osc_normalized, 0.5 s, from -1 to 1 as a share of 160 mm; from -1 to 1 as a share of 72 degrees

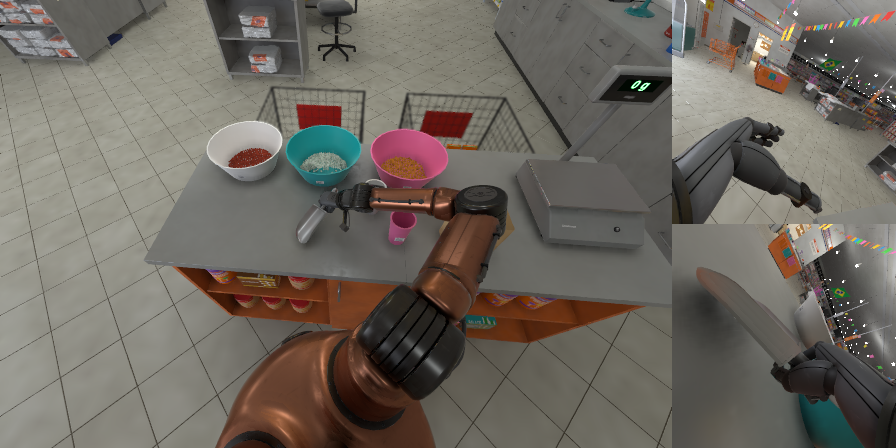R 491 -387 41, 24 -13 -96, 91 37 17, 0, tips 28 53 93, 18 35 53, 6 33 52, -8 31 48. L 499 396 347, 73 -63 -28, -64 -77 8, 81, tips 13 10 103, 18 -89 104, 3 -89 105, -11 -90 102. Camera 35 -46 770, 44 -37 -82, -64 -77 0

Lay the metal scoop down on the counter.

[-0.002, 0.036, -0.130, 0.064, -0.024, -0.011, 1.00, 0.000, 0.000, 0.000, 0.000, 0.000, 0.000, 0.000, 0.000, 0.000, 0.000, 0.000, 0.000, 0.000, 0.000, 0.000, 0.000, 0.000, 0.000, -1.00, 0.000, 0.000, 0.000, 0.000, 0.000, 0.000, 0.000, 0.000, 0.000, 0.000, 0.000, 0.000]
